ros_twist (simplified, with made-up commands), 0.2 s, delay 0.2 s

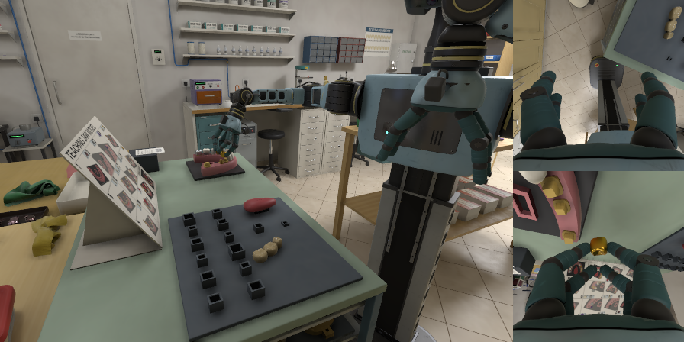R 305 -580 120, 53 0 -85, 1 100 1, 19, tips 18 -17 132, 19 18 132, -19 10 129, -19 -10 129. L 398 105 280, 0 0 -100, 0 -100 0, 112, tips 19 66 131, 19 -66 131, -19 -66 131, -19 66 131. Base. Camera 868 197 418, -64 -67 -37, -72 69 0

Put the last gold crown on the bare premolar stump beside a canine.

right_twist: {linear: {x: -0.050, y: -0.055, z: -0.023}, angular: {x: -0.01, y: 0.00, z: -0.02}}
right_gripper: {position: 0.005}
right_thumb: {thumb_x: 0.000, thumb_y: 0.000, thumb_z: 0.000}
right_index: {index_x: 0.000, index_y: 0.000, index_z: 0.000}
right_middle: {middle_x: 0.000, middle_y: 0.000, middle_z: 0.000}
right_ring: {ring_x: 0.000, ring_y: 0.000, ring_z: 0.000}
left_twist: {linear: {x: 0.000, y: 0.000, z: 0.000}, angular: {x: 0.00, y: 0.00, z: 0.00}}
left_gripper: {position: 0.112}
left_thumb: {thumb_x: 0.000, thumb_y: 0.000, thumb_z: 0.000}
left_index: {index_x: 0.000, index_y: 0.000, index_z: 0.000}
left_middle: {middle_x: 0.000, middle_y: 0.000, middle_z: 0.000}
left_ring: {ring_x: 0.000, ring_y: 0.000, ring_z: 0.000}
cmd_vel: {linear: {x: 0.000, y: 0.000}, angular: {z: 0.00}}
